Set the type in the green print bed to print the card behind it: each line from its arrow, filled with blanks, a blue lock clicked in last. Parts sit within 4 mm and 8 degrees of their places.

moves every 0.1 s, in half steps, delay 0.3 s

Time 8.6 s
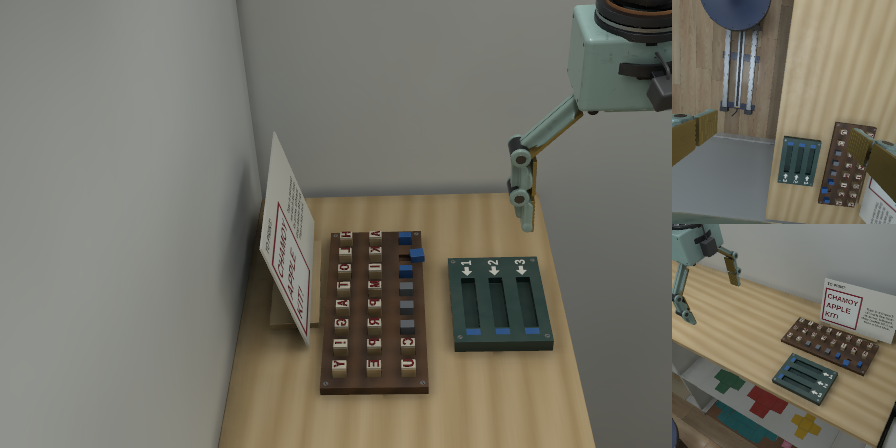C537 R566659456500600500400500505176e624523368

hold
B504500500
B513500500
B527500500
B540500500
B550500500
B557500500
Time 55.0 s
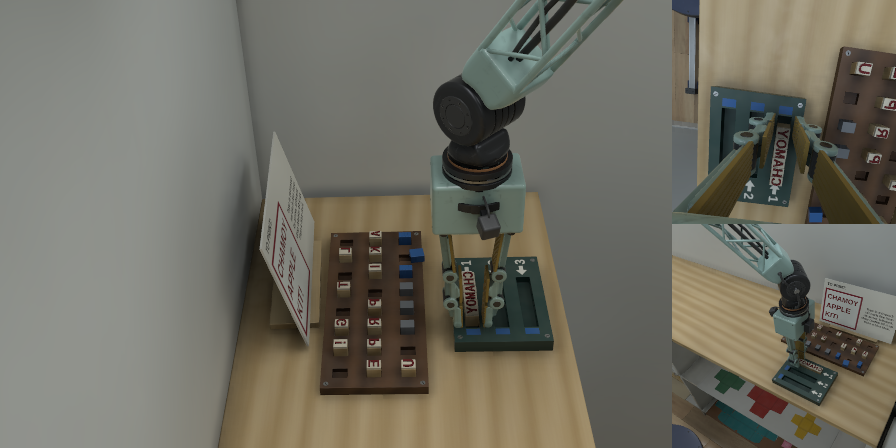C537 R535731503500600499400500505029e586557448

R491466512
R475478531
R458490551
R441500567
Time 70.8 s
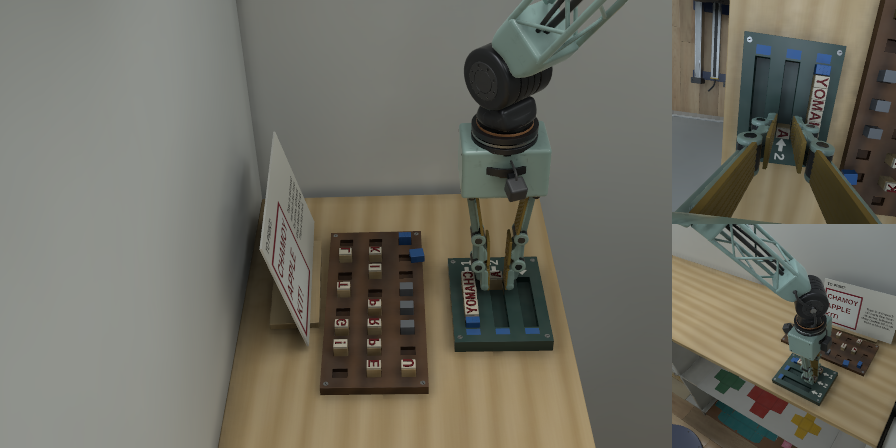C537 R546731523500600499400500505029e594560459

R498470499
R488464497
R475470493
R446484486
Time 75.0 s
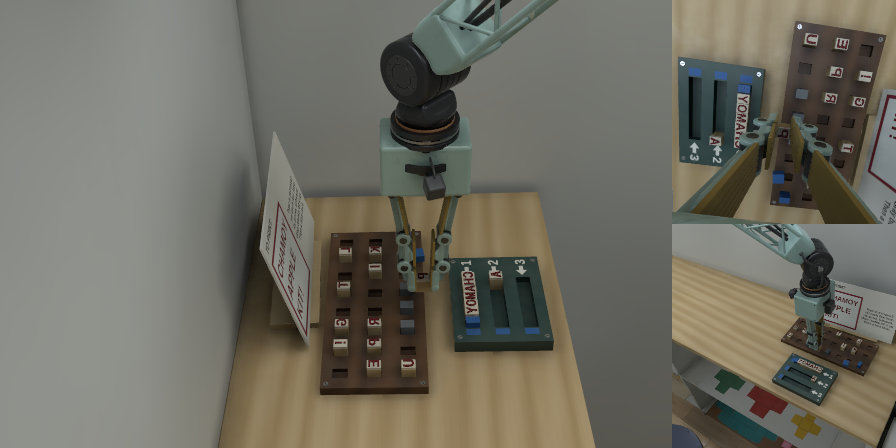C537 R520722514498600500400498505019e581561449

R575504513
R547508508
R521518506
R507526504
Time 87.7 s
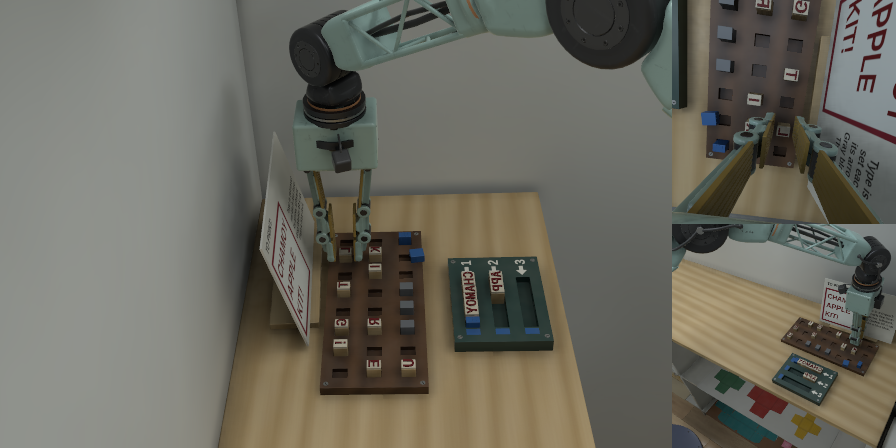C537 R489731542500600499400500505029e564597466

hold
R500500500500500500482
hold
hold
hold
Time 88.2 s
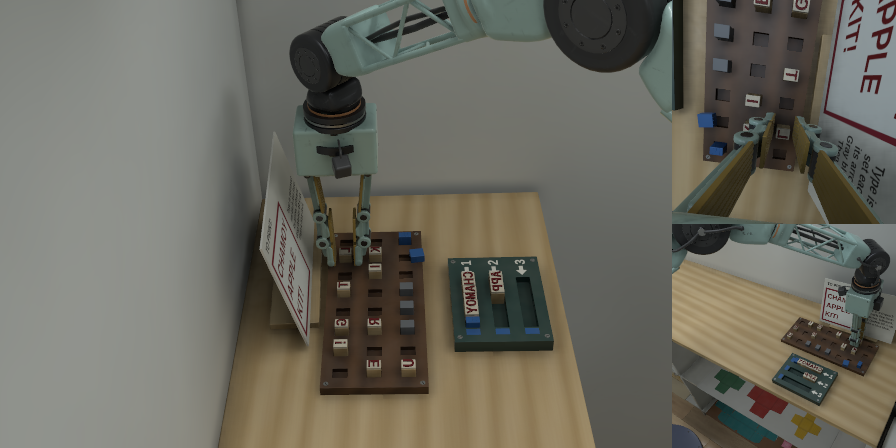C537 R489731542500600499400500505029e564598466

R500496500
R500484500
R502468501
R509462496
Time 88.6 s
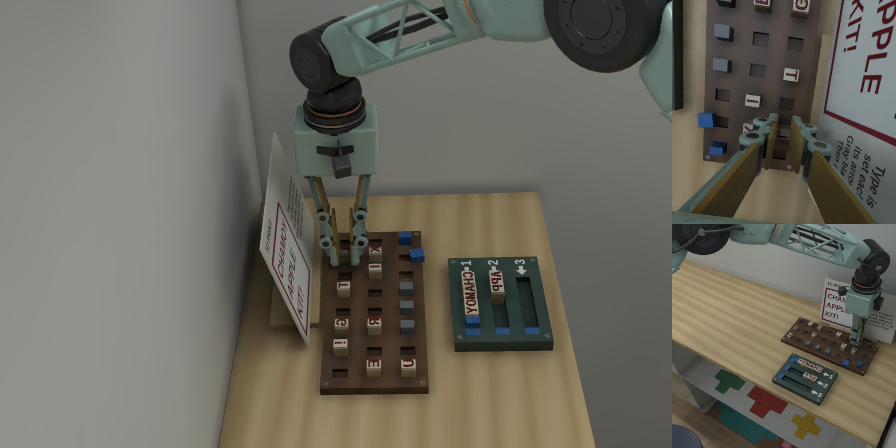C537 R489732542500600499400500505019e564598466

R521464489
R544474474
R566478461
R580486453
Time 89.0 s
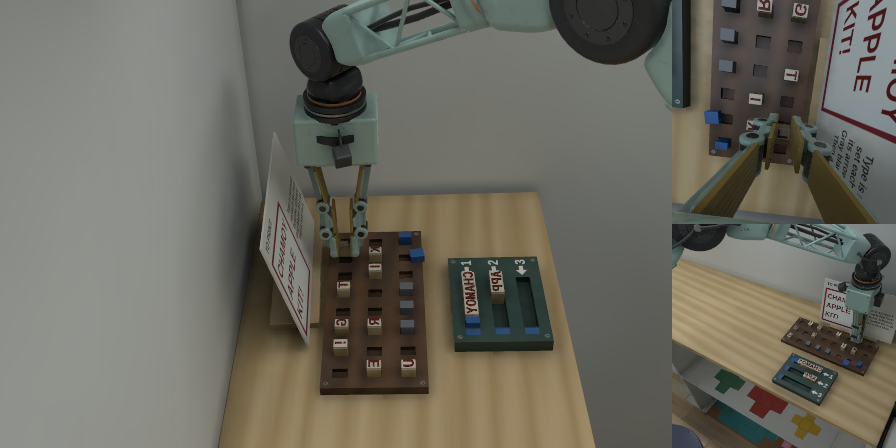C537 R489726542500600499400500505019e565594465

R585494452
R589500451
R589500451
R589500451
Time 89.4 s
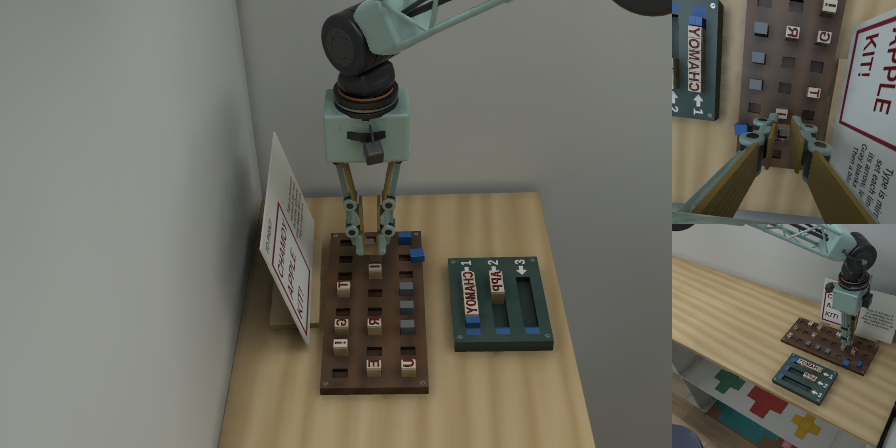C537 R504722534498600501400498505019e576575459

R587500450
R587498450
R587498452
R582500455
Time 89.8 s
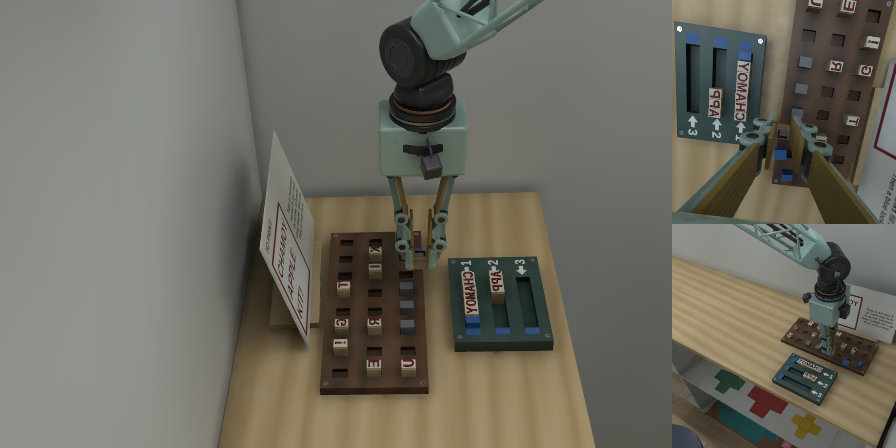C537 R520722524498600501400498505019e583565455

R573502459
R553506470
R531512485
R511522497
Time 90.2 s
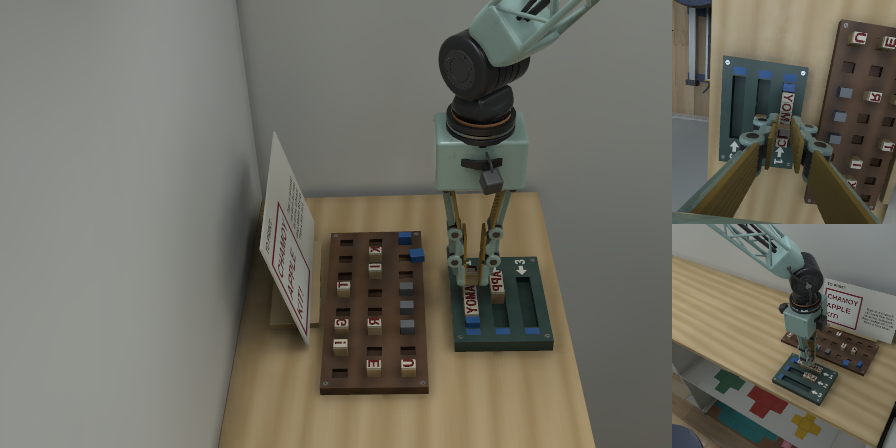C537 R540722513498600500400498505019e594552449

R502526501
R498518501
R499506502
R499500502
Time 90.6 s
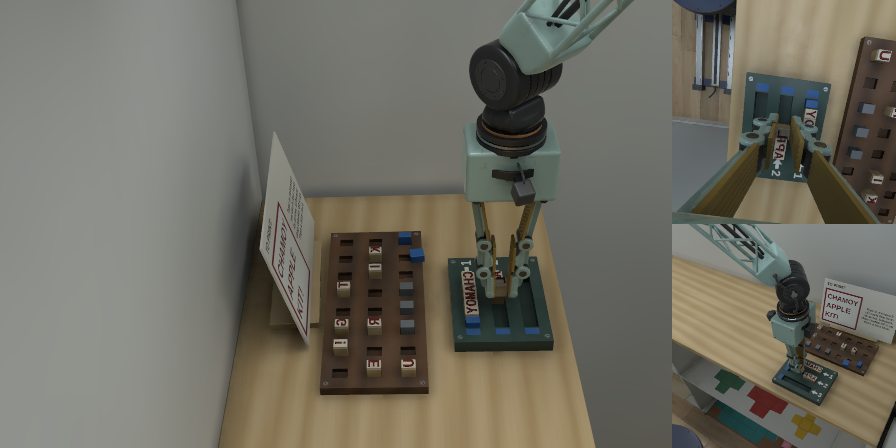C537 R546725510500600499400500505019e595553450

hold
hold
R500506500
R500510500
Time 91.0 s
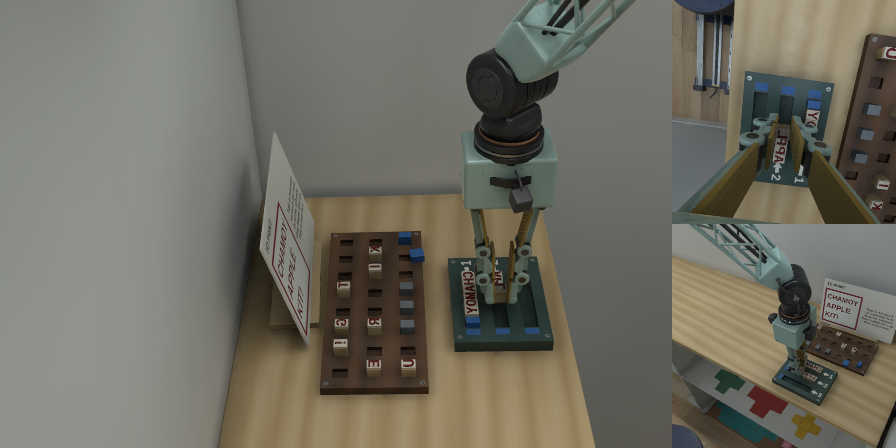C537 R546727510500600499400500505019e594553450

R499512502
R500512500
R499512502
R499512502
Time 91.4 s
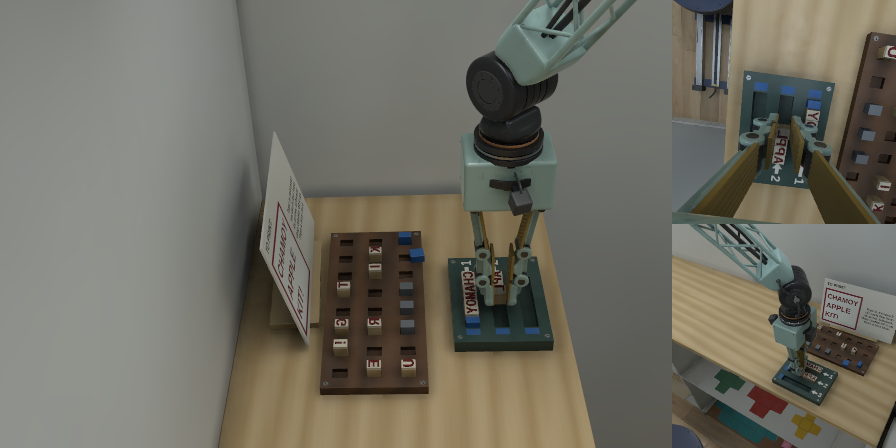C537 R545728510500600499400500505019e594554451

R501510502
R499510502
hold
R500500500
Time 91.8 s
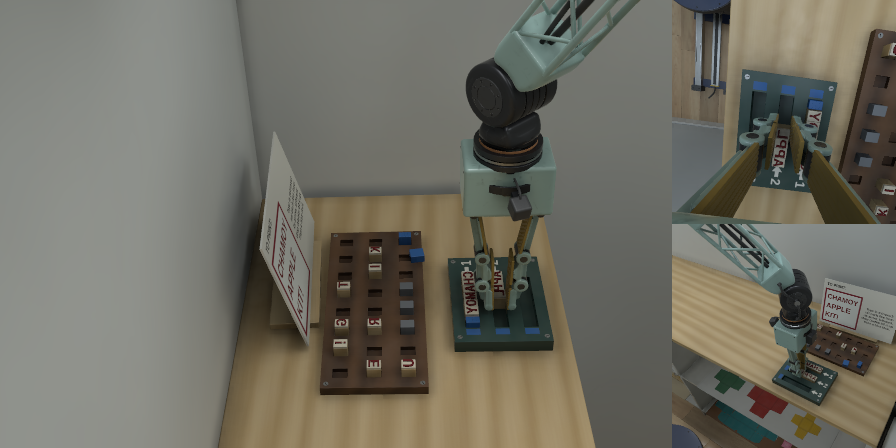C537 R546731511500600499400500505019e593556452

hold
hold
R500500500500500500510
hold
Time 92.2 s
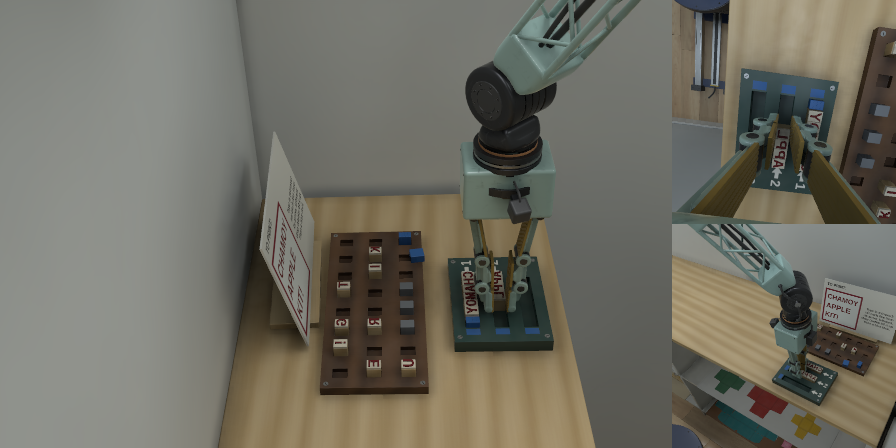C537 R546731511500600499400500505019e593556453

hold
hold
R500494500
R500478500
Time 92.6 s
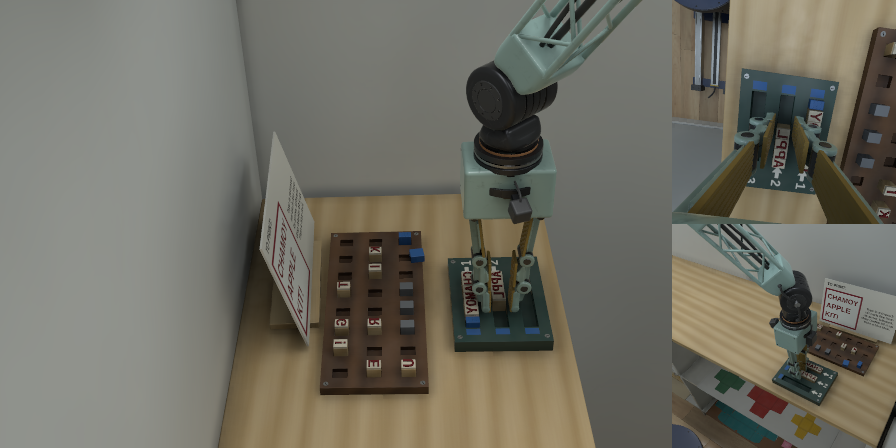C537 R546731511500600499400500505029e593556453

R497466497
R487464493
R470476480
R447488466
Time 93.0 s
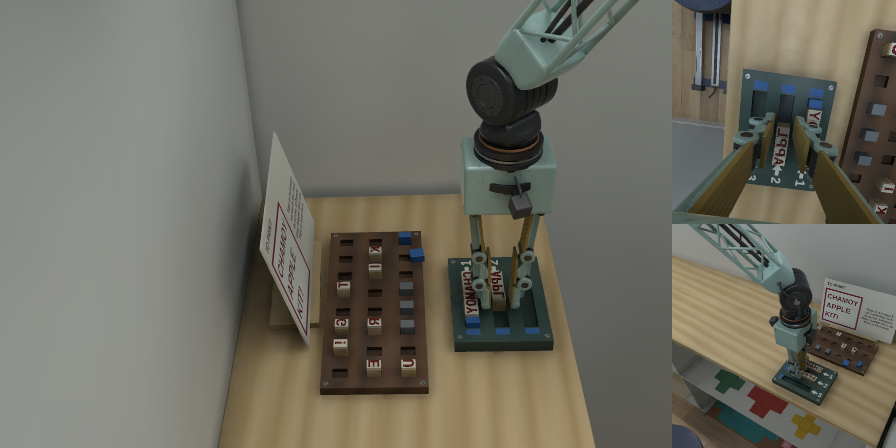C537 R545727511500600499400500505029e594554451

R428496452
R416500443
R414502441
R412500440
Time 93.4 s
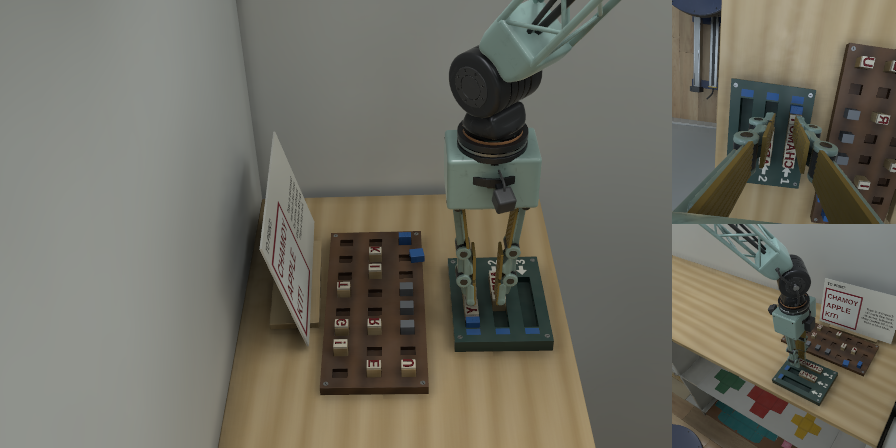C537 R537724506500600499400500505029e592552447

R414500441
R414500441
R416502443
R421504446
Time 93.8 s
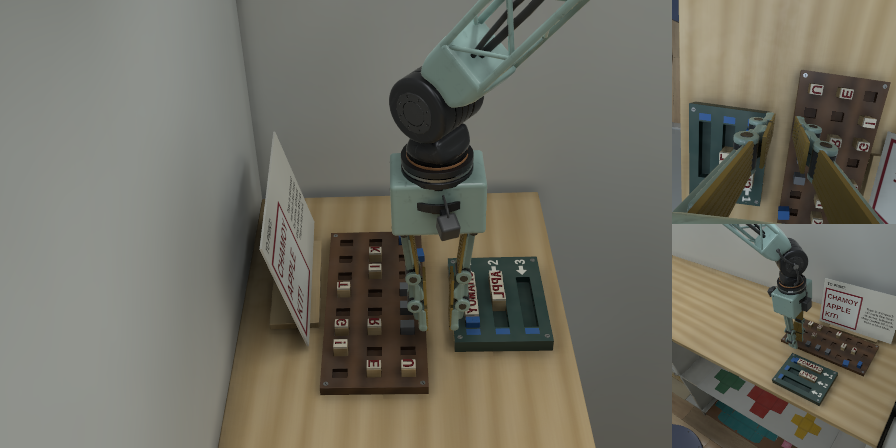C537 R517724492501600500400501505029e578555438

R435506456
R458508472
R478508488
hold
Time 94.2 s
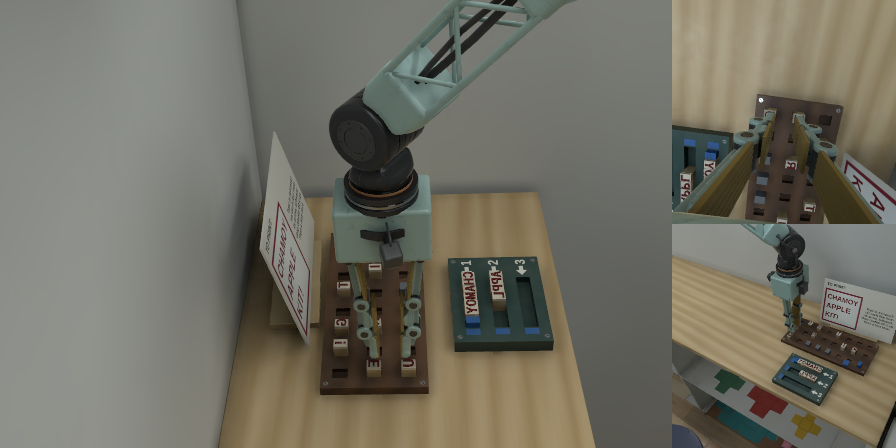C537 R502724481501600500400501505029e571558432

hold
R502500501
hold
R500508500
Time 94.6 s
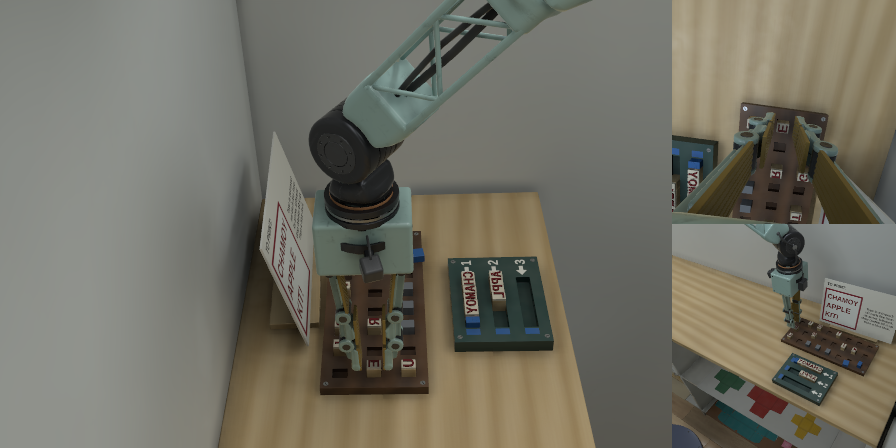C537 R498725479501600499400501505029e567560430

R500524500
R500534500
R500528500
R500514500
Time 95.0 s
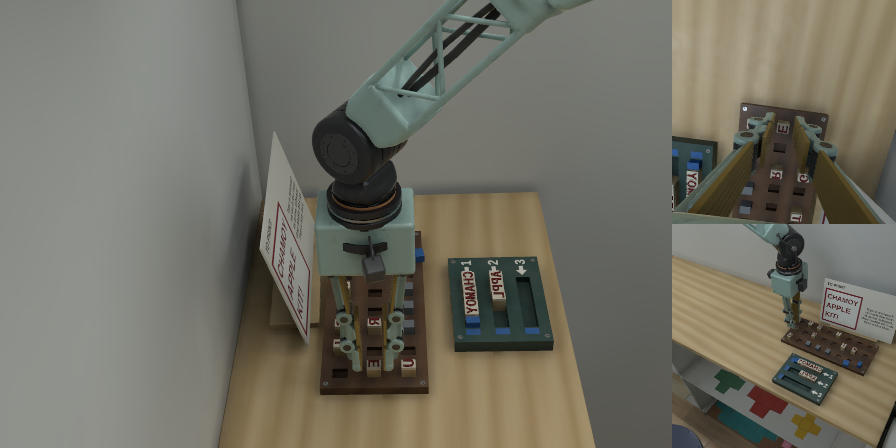C537 R498727479500600499400500505029e567560431

hold
hold
R500500500500500500482
R500500500
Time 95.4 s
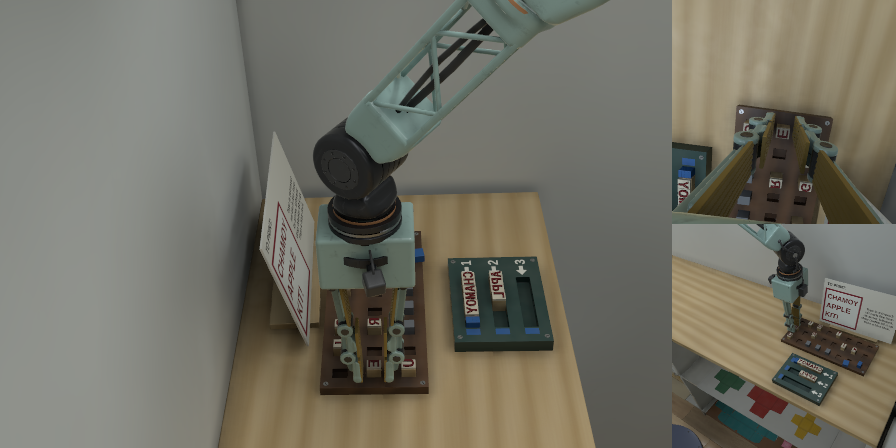C537 R498732479500600499400500505029e565563432

hold
hold
hold
hold
R500498500
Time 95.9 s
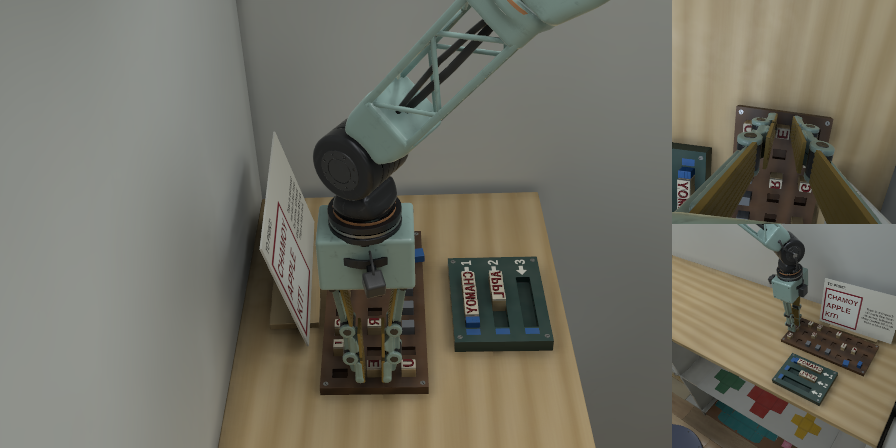C537 R498732479500600499400500505019e565563432

R500484500
R502468501
R509460504
R518464511
R541474525500500500500
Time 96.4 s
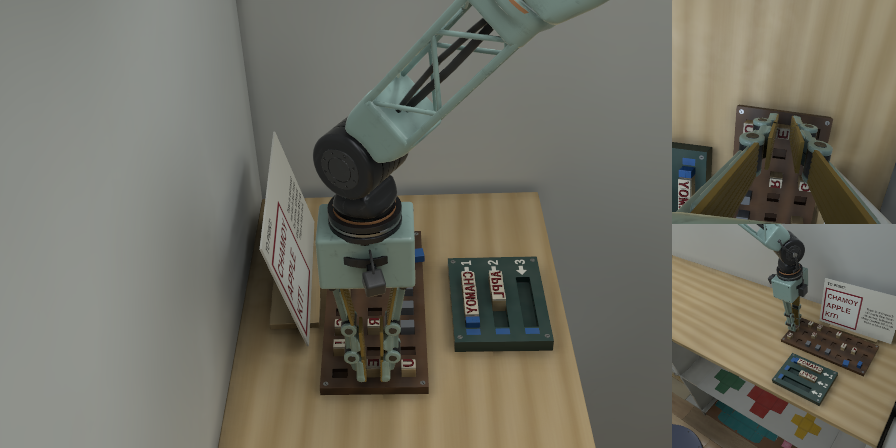C537 R498730479500600499400500505019e566562432

R563482537
R579492545
R585496549
R588500550
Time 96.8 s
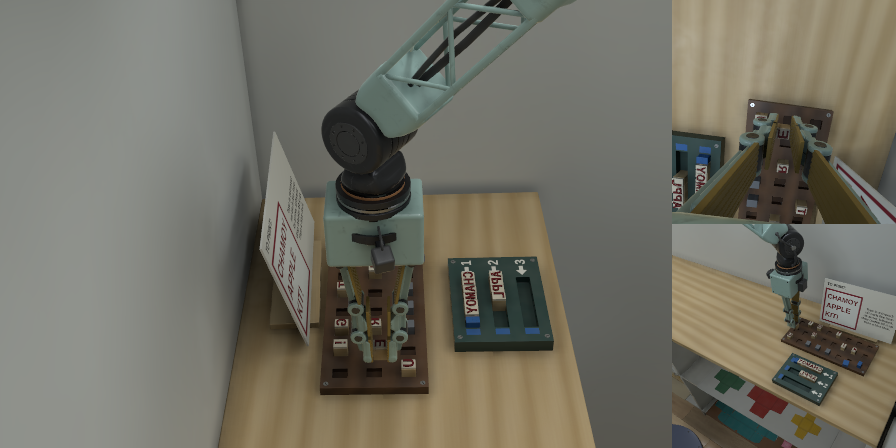C537 R504722482500600500400500505019e574556432

R586502549
R586500549
R586498549
R581500546
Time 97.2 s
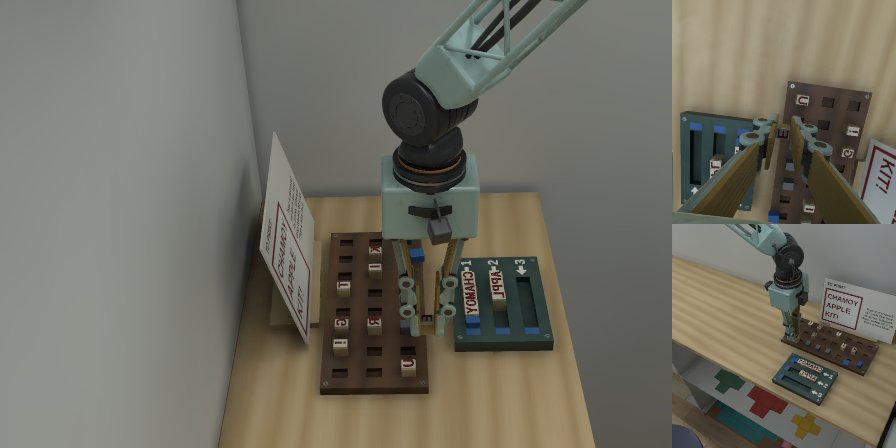C537 R519722491498600499400499505019e582552437

R574502542
R552506530
R530512518
R512522509
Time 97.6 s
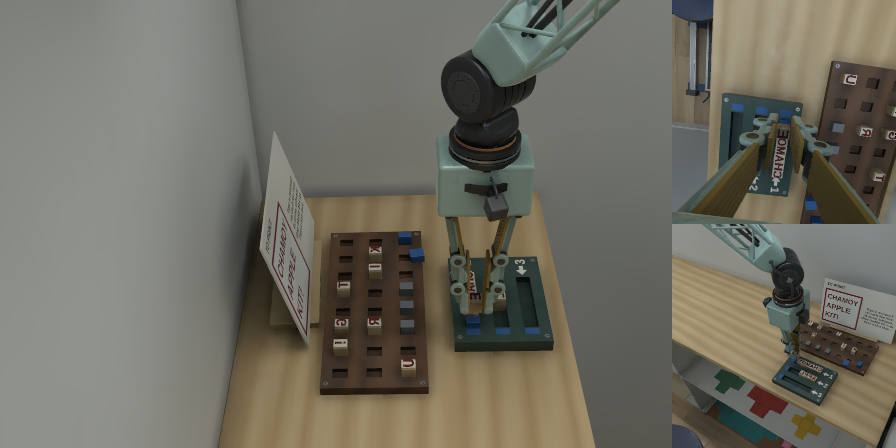C537 R537722501498600499400499505019e592550443

R503526505
R499520502
hold
hold
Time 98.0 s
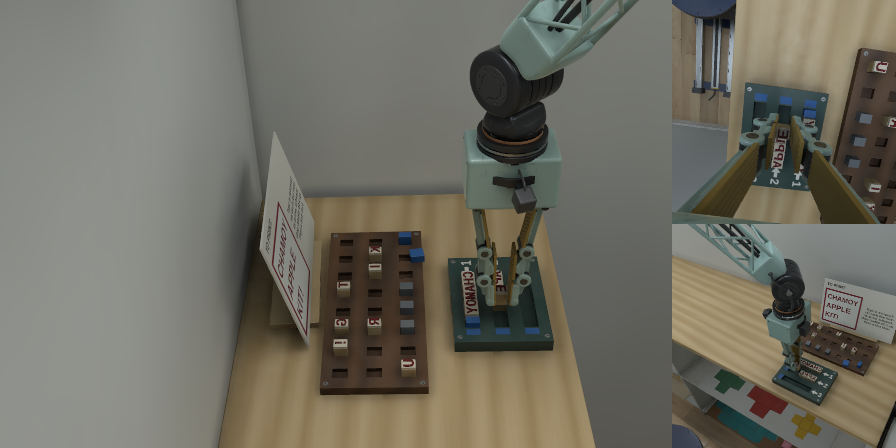C537 R545724506499600499400499505019e595550447

hold
hold
R500504500
R499508502
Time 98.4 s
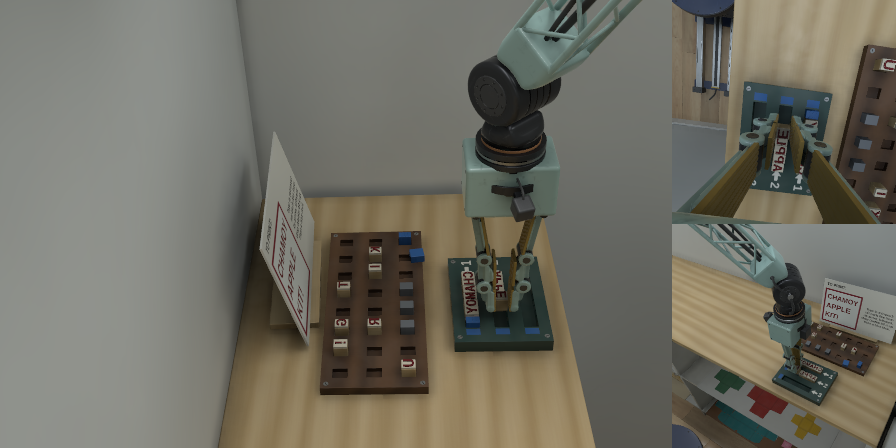C537 R545727506500600500400500505019e594552448

R499512502
R499512502
R499512502
R499512502
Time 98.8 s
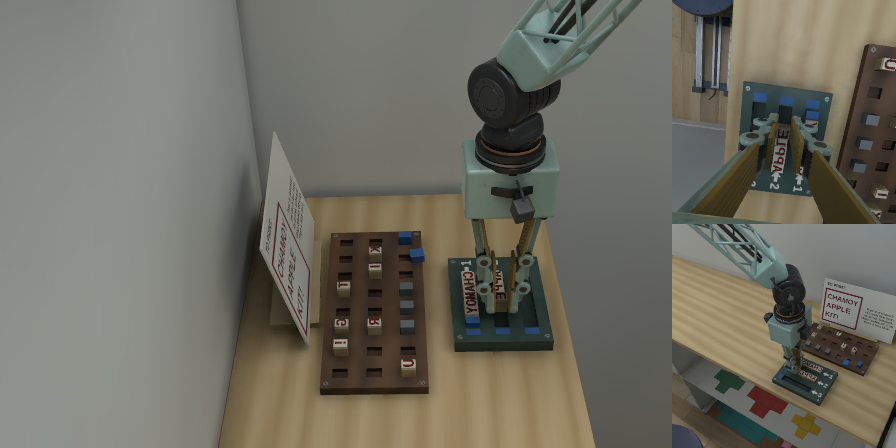C537 R545728506500600499400500505019e593553449

R500512500
R500510500
hold
hold
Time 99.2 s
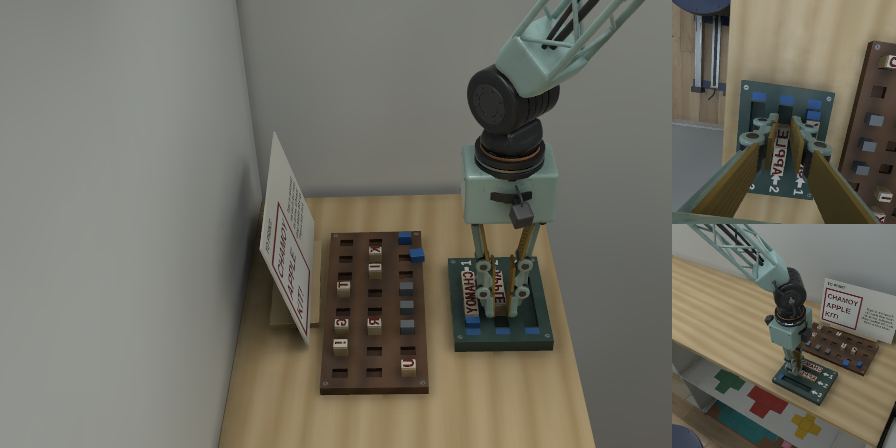C537 R545731507500600499400500505019e592554450

hold
R500500500500500500510
hold
hold
hold
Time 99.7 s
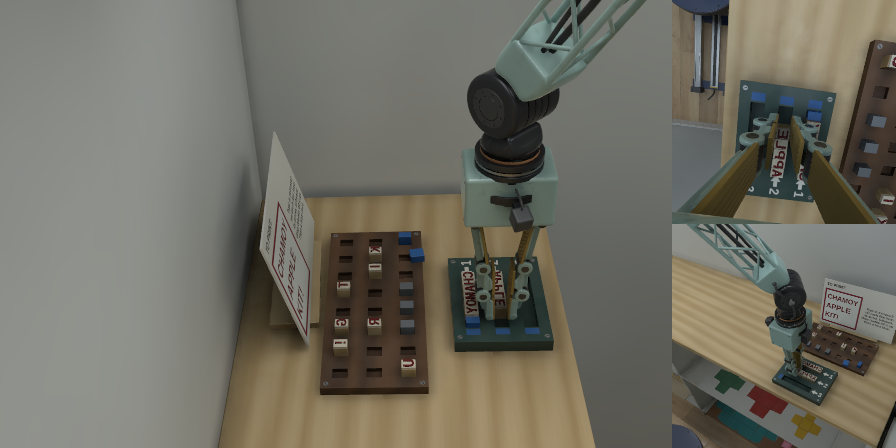C537 R545731507500600499400500505019e592555450

R500492500
R500478500
R496466499
R486466496
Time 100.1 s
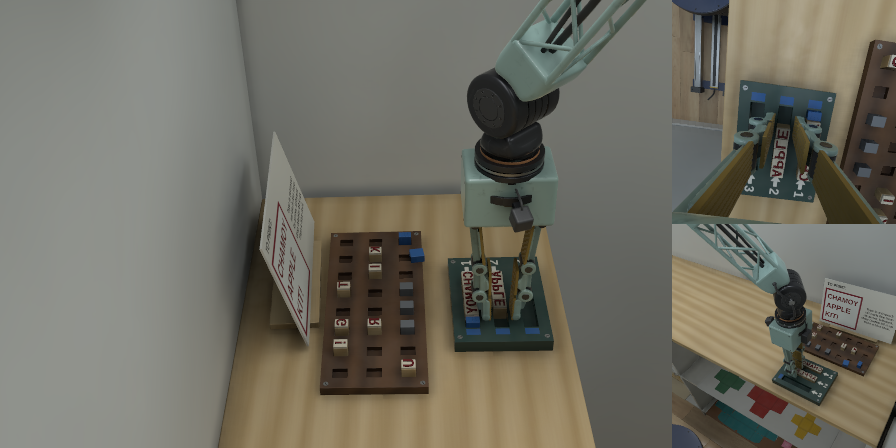C537 R545731507500600499400500505029e592555450

R465476493
R437488488
R414498482
R402502479
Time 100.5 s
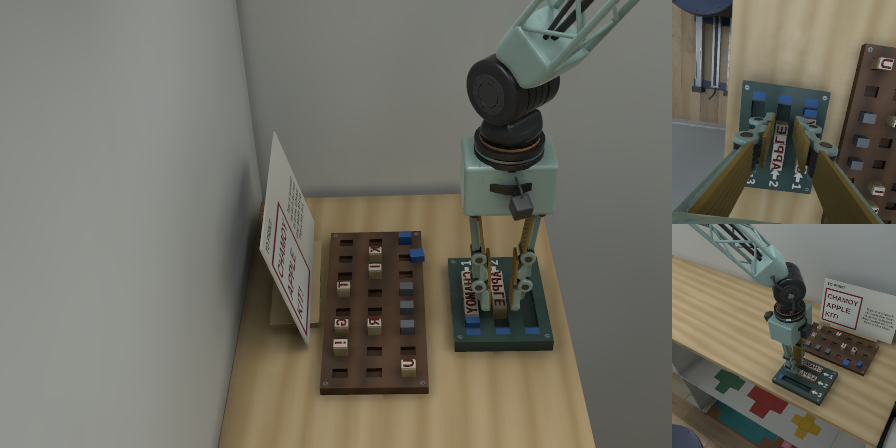C537 R543725506500600500400500505029e593551447

R401502476
R407504478
R423506484
R451510489
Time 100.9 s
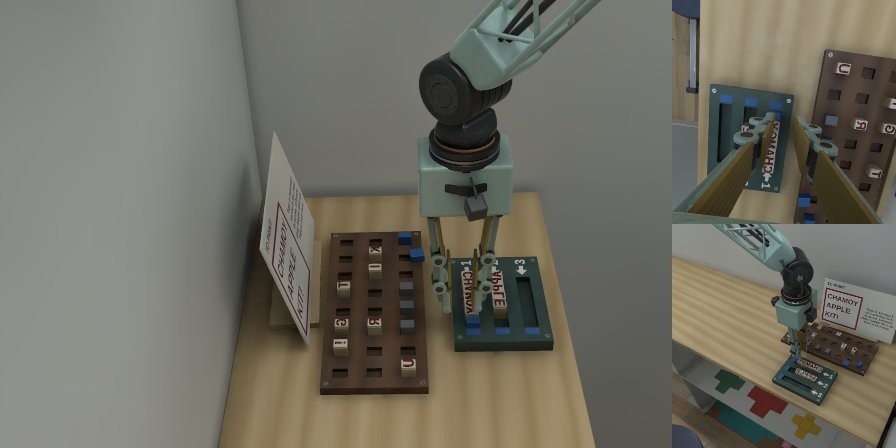C537 R525724502501600499400501505029e582557444

R475510493
R492504498
hold
hold
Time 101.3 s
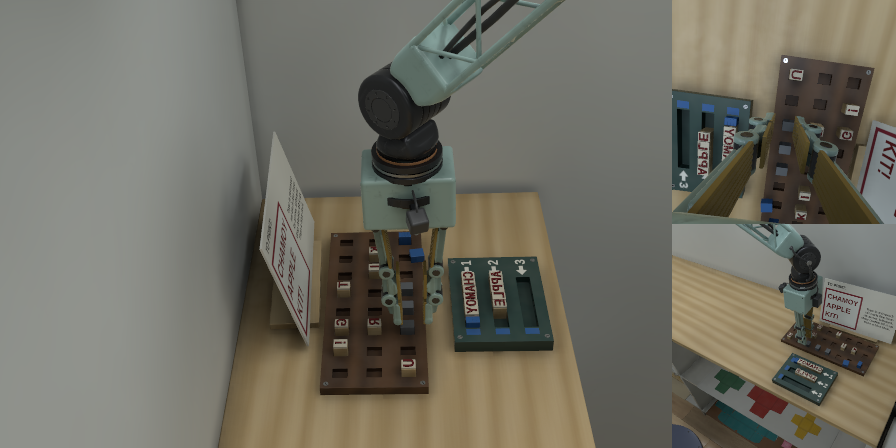C537 R511725499501600499400501505029e575561442

hold
R500518500
R500532500
R499534502
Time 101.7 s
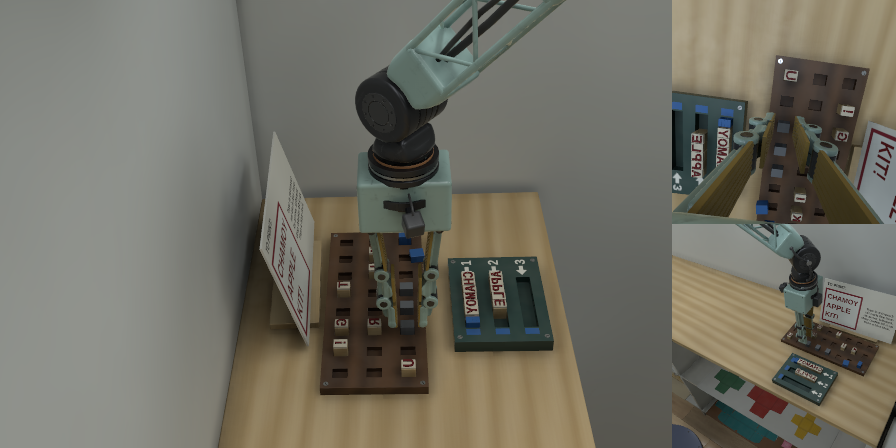C537 R511726499500600499400500505029e575561442

R500518500
hold
hold
hold
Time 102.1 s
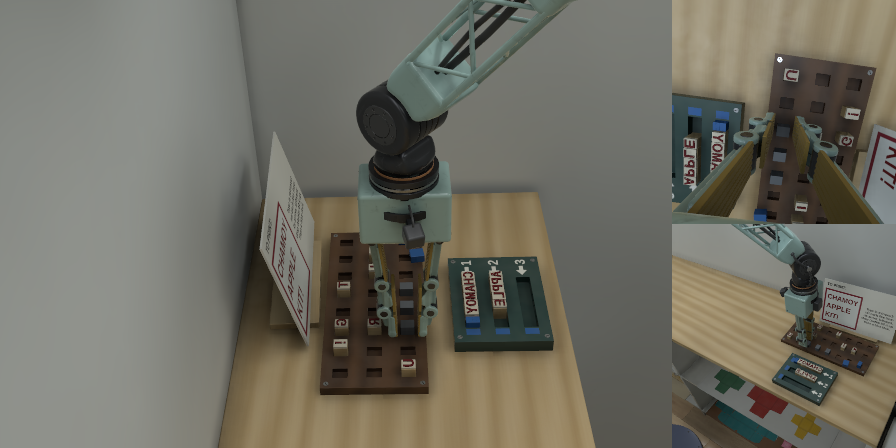C537 R511731499500600499400500505029e574564444

R500500500500500500482
hold
hold
hold
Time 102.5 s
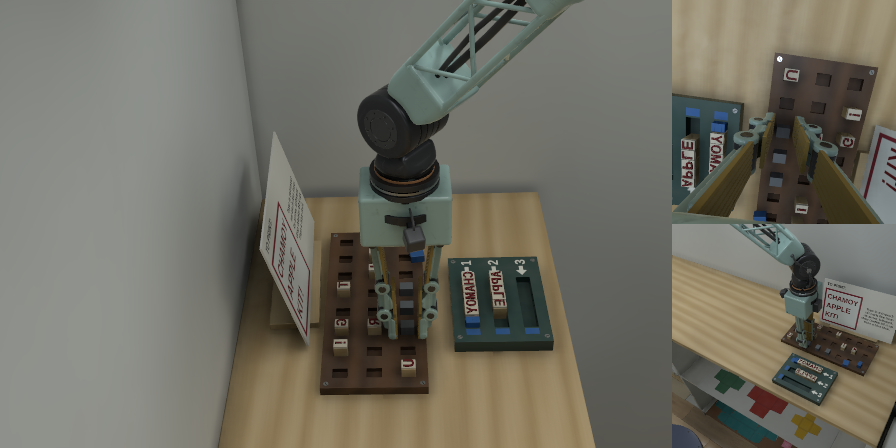C537 R511731499500600499400500505029e573564444

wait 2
R500496500
R500482500
R502468501
R510460503
